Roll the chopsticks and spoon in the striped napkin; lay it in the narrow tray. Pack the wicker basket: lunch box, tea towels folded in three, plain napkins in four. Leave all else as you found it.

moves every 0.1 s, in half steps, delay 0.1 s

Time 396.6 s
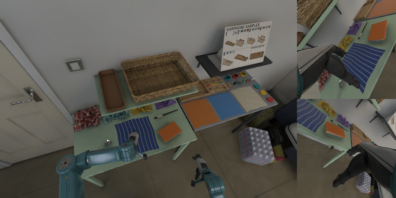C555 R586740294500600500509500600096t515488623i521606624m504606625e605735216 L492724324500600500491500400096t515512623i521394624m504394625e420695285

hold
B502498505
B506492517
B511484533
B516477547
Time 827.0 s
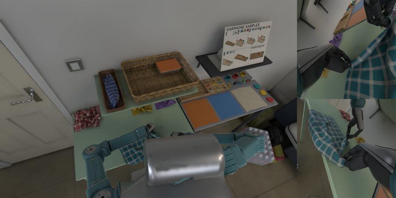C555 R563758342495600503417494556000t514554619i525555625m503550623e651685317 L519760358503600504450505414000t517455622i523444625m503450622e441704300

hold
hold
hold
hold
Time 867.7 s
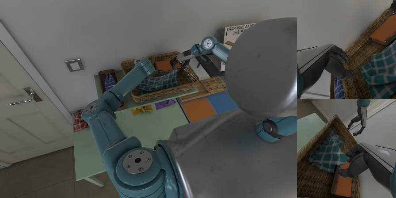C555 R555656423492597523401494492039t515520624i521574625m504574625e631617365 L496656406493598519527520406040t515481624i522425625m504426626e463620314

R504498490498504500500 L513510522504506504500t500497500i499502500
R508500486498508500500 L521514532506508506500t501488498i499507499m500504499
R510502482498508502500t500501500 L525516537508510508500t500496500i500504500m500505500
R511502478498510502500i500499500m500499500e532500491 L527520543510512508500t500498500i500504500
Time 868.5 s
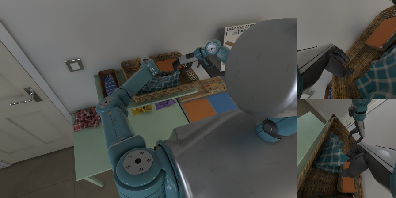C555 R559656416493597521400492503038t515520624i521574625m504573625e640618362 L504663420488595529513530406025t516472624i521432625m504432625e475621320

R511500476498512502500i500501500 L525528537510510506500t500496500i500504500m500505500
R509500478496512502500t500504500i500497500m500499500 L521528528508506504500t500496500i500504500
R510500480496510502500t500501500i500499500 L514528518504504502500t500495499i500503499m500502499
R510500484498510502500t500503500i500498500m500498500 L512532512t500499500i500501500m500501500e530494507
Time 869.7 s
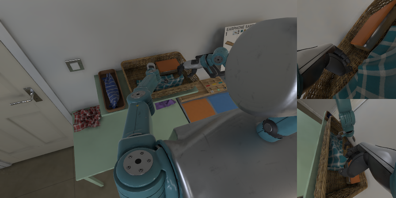C555 R564658407493598520403489524036t515522624i521572625m504573625e651619355 L513682431487592536505537407011t515466623i521439625m504439625e501619326

R504506498 L500502500
R500502498500502500500
hold
R500500500
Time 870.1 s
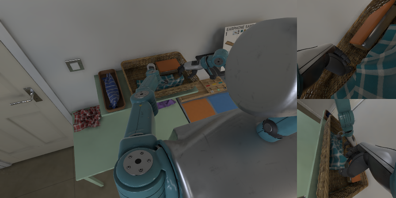C555 R565659407493598520404488526036t515522624i521572625m504573625e652620354 L513683431487592536505537407013t515467624i521439626m504439625e504619327

hold
hold
hold
R500498500e500504502 Le480510498
Re500508504 Le466518499
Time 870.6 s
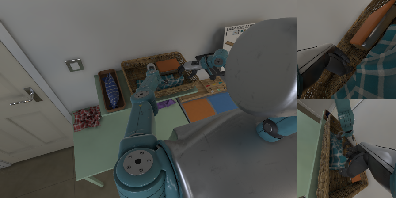C555 R565659407493598520404488526036t515522624i521572625m504573625e652620354 L513683431487592536505537407014t515467624i521439626m504439625e504619327

Re500512506 Le464522499
Re500514506 Le466520501
Re500518506 L500498500e466522501
Re500520508 L500498500e468526501
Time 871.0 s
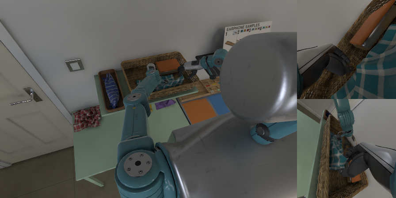C555 R564659407493598520404488526036t515522624i521572625m504573625e652622355 L513683431487592536505537407014t515467624i521439626m504439625e497623327

Re500522508 Le468528501
Re498526510 Le468528503
Re498526510 Le470530503
R500498500e498526512 Le472530503
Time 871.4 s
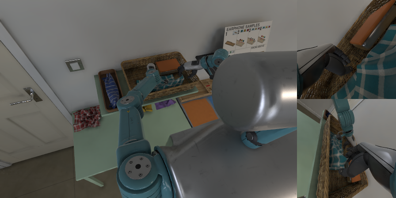C555 R564659407493598520404488526036t515522624i521572625m504573625e652627357 L513683431487592536505537407014t515467624i521439626m504439625e490629327

Re498528512 Le474530505
Re496528512 Le476528505
Re496528512 Le478528505
Re496526512 Le480526504
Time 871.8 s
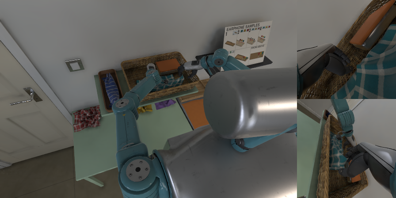C555 R564658407493598520404488526036t515522624i521572625m504573625e652633360 L513683431487592536505537407014t515467624i521439626m504439625e484635328

Re496526512 Le482526504
Re494524512 Le484524506
R500502500e494522512 Le486522504
Re494520510 Le488520504
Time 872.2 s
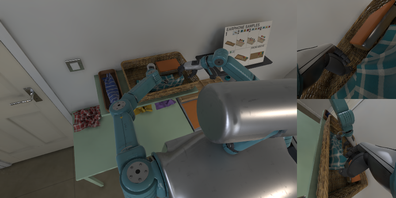C555 R565658407493598520404488526036t515522624i521572625m504573625e651639362 L513683431487592536505537407014t515467624i521439626m504439625e481641329

Re496516508 L500502500e490516504
Re496514508 Le492514504
hold
R500502500e498508504 Le496508500
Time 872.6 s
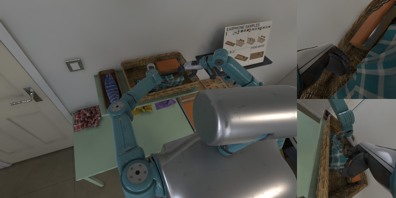C555 R565658407493598520404488526036t515522624i521572625m504573625e650643364 L513683431487592536505537407014t515467624i521439626m504439625e478645330

hold
hold
hold
hold
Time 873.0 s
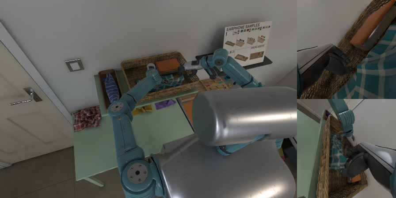C555 R565658407493598520404488526036t515522624i521572625m504573625e650644364 L513683431487592536505537407014t515467624i521439626m504439625e478646331

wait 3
L504492500494504498500
L510484500488510498500
L514480500486512500500
L518482500488510500500
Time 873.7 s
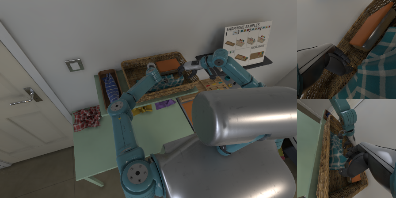C555 R564659407493598520404488526036t515522624i521572625m504573625e650644364 L514682431489594533502533406014t515467624i521439626m504439625e478644331

L526488497492506498500
L534496497
L534502497500500500500
L528504497
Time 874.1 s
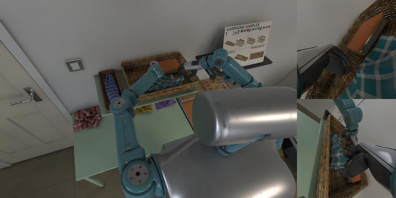C555 R565659407493598520404488526036t515522624i521572625m504573625e650644364 L519679430491596528497527404014t515467624i521439626m504439625e481641333

L516508500
L508510500
L502516500
L500520500
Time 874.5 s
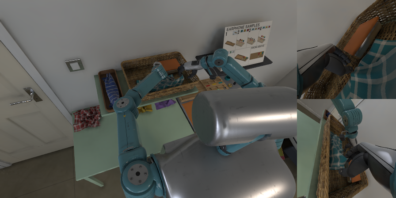C555 R565659407493598520404488526036t515522624i521572625m504573625e650644364 L523680430490596528497528404014t515467624i521439626m504439625e484642334

L500518502
L502512502
hold
hold
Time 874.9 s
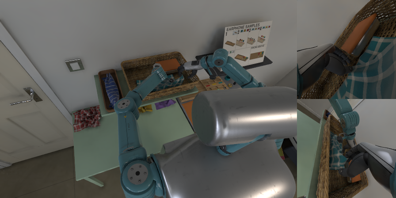C555 R565659407493598520404488526036t515522624i521572625m504573625e650644364 L523684430490596528497528404014t515467624i521439626m504439625e485643333

hold
R498506504 L500506500
R498514506 L498506500t501501500
R496520508 L496506502t501502500
R496522510i500501500 L492506506
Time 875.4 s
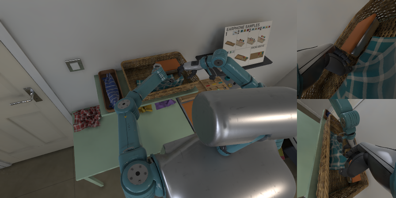C555 R564660407493598520404488526036t515522624i521572625m504573625e650644364 L523684430490596528497528404013t515466624i521439626m504439625e485643333

R494522514498500500500i500499500m500499500 L488508510
R494522518i500501500m501500500 L484508512
R493522522t500504500i500498500m500499500 L480508510t500503501
R491524524t500501500i500499500 L478508507
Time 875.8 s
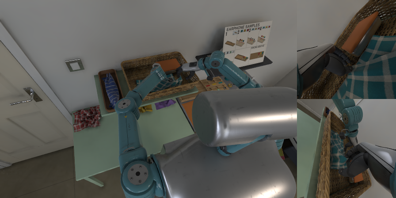C555 R563664410493598519404488526035t515522624i521572625m504572625e648646364 L522684432490596528497528404013t516466624i521439626m504439625e486643333

R491524528498500498500t500503500i500498500m500499500 L476508503
R489524530t500499500i500501500 L474508499500498500500t498505501
R489524532498500500500i500500501 L470508495t497505502e476500493
R491522530t500499500i500501500 L468510491498496498500t497506502e472498493
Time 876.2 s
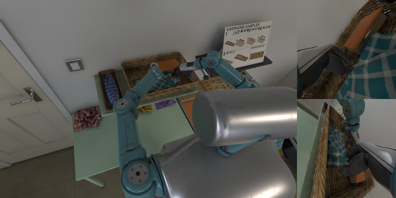C555 R562669415494598518404489526032t515524624i521571625m504571625e645648366 L518684432490596528498528404012t517465623i521439626m504439625e483643333

R493520526498500498500i500499500m500499500 L466510491e472502491
R491516524i500498500m499500500 L468510491t497507501
R492512520i500499500m500499500 L470510495498496500500t497508502
R494510514 L478510495t497509502
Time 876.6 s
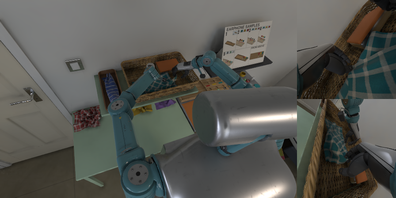C555 R560674421494599516404490526033t515523624i521571625m504571625e640648367 L512684431491596527499528404011t516465624i521439626m504439625e478643331

L486510496498498500500t497509502
hold
Lt497509501
Lt497510501
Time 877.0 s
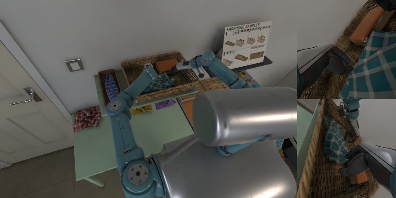C555 R559675423494598516404490526032t515523624i521570625m504570625e639649368 L510684430491596527501527404012t515466624i521439626m504439625e476643331

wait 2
R496500502t500502500i500498500m500498500 L494498496t498511502i500498499m500498500
R494500502m500499500 L494484494t498513502i500497499m500497500
R492498502t501507499i500495499m500498499 L494466494t499512501m500497500
R492498502t500504500i500496500m500496500 L494452494t501503500i500497500m500498500
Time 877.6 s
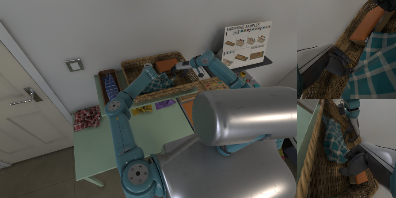C555 R559675423494598516404490526030t515524624i521569625m504569625e638649368 L509683429491596526501526404023t513475625i521438625m504437625e475642331

R492498502t500504500i500496500 L496448490t502496499i500497500m500497500
R492498502t499505501i500497501m500494501 L494448488t502495499i500497500m500497500
R494498502t500503500i500496500 L484444480500500492500t501497499i500496500m500496500
R494498502t500504500i500495500m500495500 L475444471500502484500
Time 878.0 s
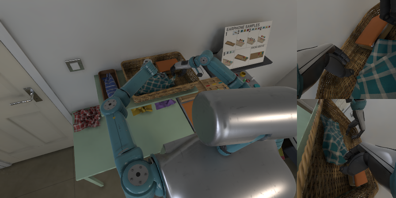C555 R557674423494598516404490526020t515530624i521565625m504565625e637649368 L508672428491596527501527404027t514476625i521434625m504434625e472638330

R492498500t500505500i500494500m500494500 L463446463499502476500t501502499i500496500m500496500e437486469
R492498500t500504500i500495500m500494500 L459450459497502470500t501503500e433490462
Rt500504500i500494500m500494500 L459454461499502468500t500504500i500496500m500496500e439496459
R498498502t500505500i500494500m500494500 L463462465499504470500
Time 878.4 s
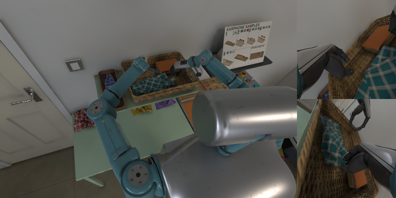C555 R556674424494598516404490526008t515535624i521558626m504558626e636648369 L501661420507596526504526404032t515477624i521429625m504429625e459636324

R496490498i500494500m500494500 L473470471499502476500t500503500i500497500m500497500
R494480494502496500500t500505500i500493499m500494499 L481480478498500480500t500503500
R492466492504492500500t500506500i500493498m500494499 L488486484498500484500
R488452490504490500500t500507499 L492488488500500486500i500499500m500499500
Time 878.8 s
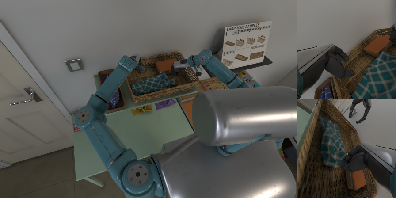C555 R555672423494598517404490525000t515538625i521553626m504550626e635647369 L496654414525593526508524403039t515480624i521426625m504426625e451636317

R486438486506488500500t500507498m500499500 L492486488500500486500
R484432484508486498500t501513496i498490497m500498499 L490486484498500484500t500501500m500499500
R482426482508484498500t502518493i498486495m500497498 L488484482498500480500
R482420482508484500500t502520492i498485494m500496497 L488484482499500478500i500499500m500499500
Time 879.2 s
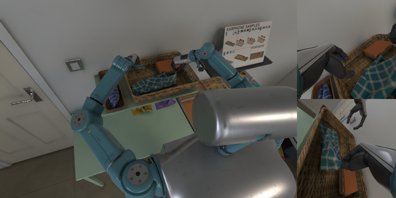C555 R552660421493598521402490516000t515539625i522552626m504547625e633642372 L494651411535590525510523403042t515481624i521425625m504425625e448637314

R484418482508484500500 L486482480499498478500
R486418484510486500500 L487480478499498476500t500501500
R488418486510488500500t502518493 L487480478499498476500
R490420486510488500500 L485480478501498474500i500499500m500499500
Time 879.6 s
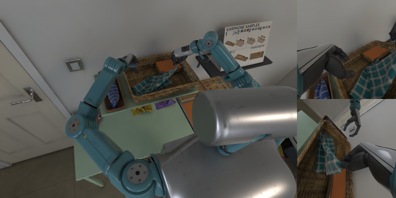C555 R548642417491596527401489504000t515541625i523552626m504546624e629634375 L492646407549584525515520403043t515482624i521424625m504424625e444639309

R492420488510488500500 L485480476501498474500
R492416488512490500500 L485478474501498474500t500501500
R494410488514492500500 L485478474501498474500
R494406488516490500500 L485478476501498472500i500499500
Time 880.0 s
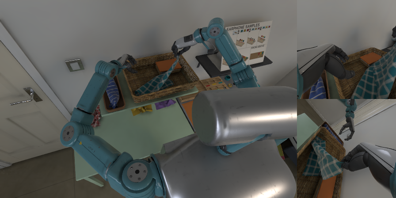C555 R546625415489594533401490495000t515541625i523552626m504546623e624625376 L490642402563573526520518404044t515483624i521423625m504423625e440641303

R494404488518490500500 L485480476501498472500
R494404488518490502500e484436496 L487480476501498474500t500501500m500499500e492508482
R496402488518492502500 L487482478501498476500e485506468
R496404488518492502500 L489482478503498476500i500499500
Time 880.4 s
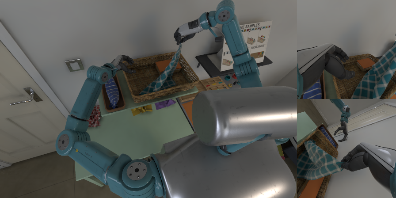C555 R545604413486589544401491487000t515541625i523552626m504546623e620613376 L487636397576559528525514404046t515483624i521423625m504423625e437644297

R496408488518492502500 L487484478503496476500
R496412490518492500500 L488482480503496478500t501501500m500499500
R496418492516494502500 L490486482502498482500
R498424492514494502500 L494486484502498484500t500501500i500499500
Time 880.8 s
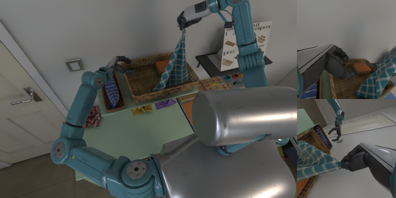C555 R544584411482582554402492480000t515541625i523552626m504545623e616599374 L485632392584544532530512405047t515484624i521422625m504422625e434646290

R500434494514494502500 L494488486502498484500t500501500
R498444494512496502500 L494492488502498486500t500501500m500499500
R498458496510496502500 L496494492502498490500
R498470496 L498494494502500494500
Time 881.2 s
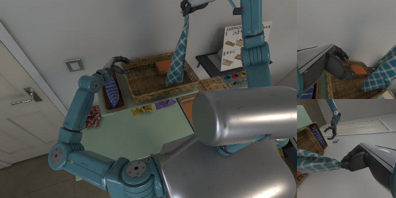C555 R543570410479577561403494475000t515541625i523552626m504545623e612590370 L483629389588534533532509406049t515485624i521421625m504421625e433647286

R500484500504500500500 L498496498502500496500
R500494500502500500500
hold
hold
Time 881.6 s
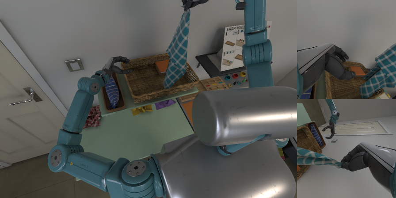C555 R543565409478574563404494474000t515541625i523552626m504545623e610587369 L483628388589530534533509406049t515485624i521421625m504420625e433648285

hold
hold
hold
hold
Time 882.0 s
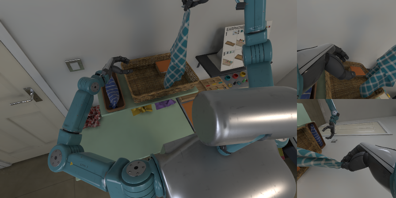C555 R543565409478574563404494473000t515541625i523552626m504545623e610587369 L483628389589531534533509406049t515485624i521421625m504420625e433648285

hold
hold
hold
hold
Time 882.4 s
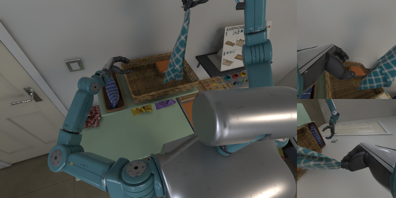C555 R543565409478574563404494473000t515541625i523552626m504545623e610587369 L483628389589531534533509406049t515485624i521421625m504420625e433648285

hold
hold
hold
hold
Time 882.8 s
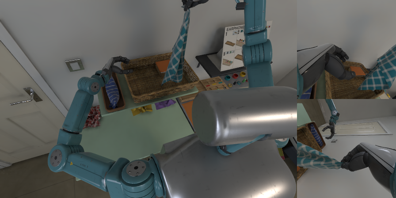C555 R543565409478574563404494473000t515541625i523552626m504545623e610587369 L483628389589531534533509406049t515485624i521421625m504420625e433648285

hold
hold
hold
hold
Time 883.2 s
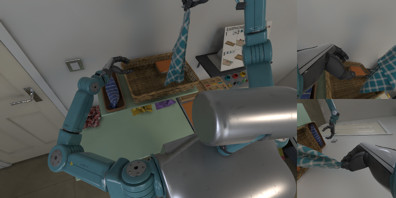C555 R543565409478574563404494473000t515541625i523552626m504545623e610587369 L483628389589531534533509406049t515485624i521421625m504420625e433648285

hold
hold
hold
hold
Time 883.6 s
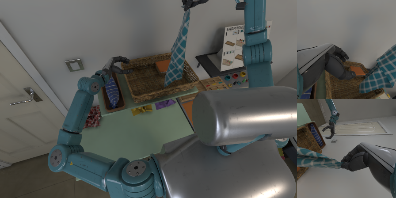C555 R543565409478574563404494473000t515541625i523552626m504545623e610587369 L483628389589531534533509406049t515485624i521421625m504420625e433648285

hold
hold
hold
hold
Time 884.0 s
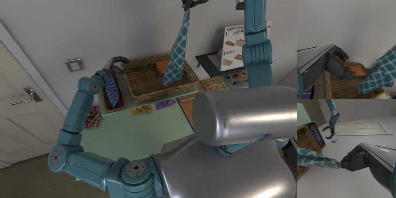C555 R543565409478574563404494473000t515541625i523552626m504545623e610587369 L483628389589531534533509406049t515485624i521421625m504420625e433648285

hold
hold
hold
hold
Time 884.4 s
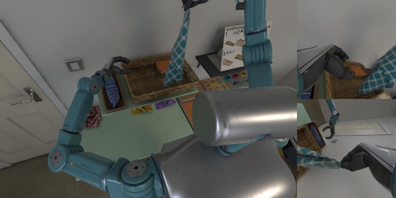C555 R543565409478574563404494473000t515541625i523552626m504545623e610587369 L483628389589531534533509406049t515485624i521421625m504420625e433648285

hold
hold
hold
hold
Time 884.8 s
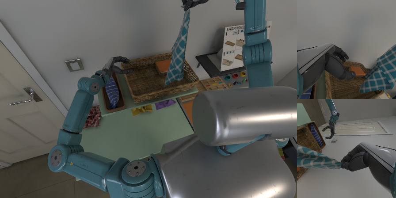C555 R543565409478574563404494473000t515541625i523552626m504545623e610587369 L483628389589531534533509406049t515485624i521421625m504420625e433648285

hold
hold
hold
hold
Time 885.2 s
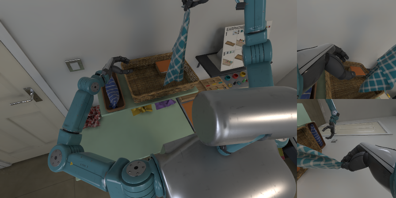C555 R543565409478574563404494473000t515541625i523552626m504545623e610587369 L483628389589531534533509406049t515485624i521421625m504420625e433648285

hold
hold
hold
hold
